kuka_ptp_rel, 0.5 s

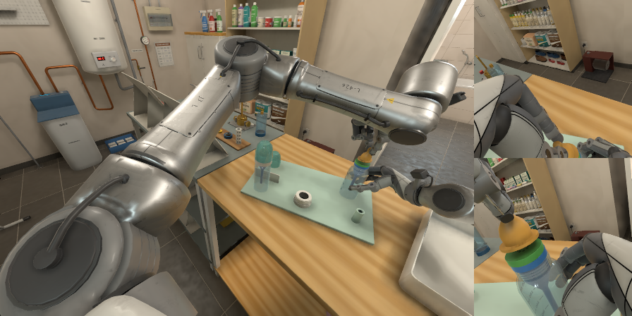R joints 65 39 -63 74 -83 26 -140, 723 62 79, -13 80 -58, 99 17 2, 49, tips 13 18 134, 25 83 135, 7 84 135, -11 80 131. L joints 105 42 -89 100 72 -91 134, 725 68 208, 18 -16 -97, -65 -76 1, 1, tips 16 -33 134, 19 -53 135, 7 -48 68, -11 -47 60. Torso joints 624. Base. Camera 122 57 499, 61 54 -58, 66 -75 0

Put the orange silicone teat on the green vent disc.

R: GRIP(34.2)
L: PTP_REL {A1 -0.78, A2 0.64, A3 0.38, A4 0.40, A5 -0.23, A6 0.89, A7 0.37}
L: GRIP(0.0)
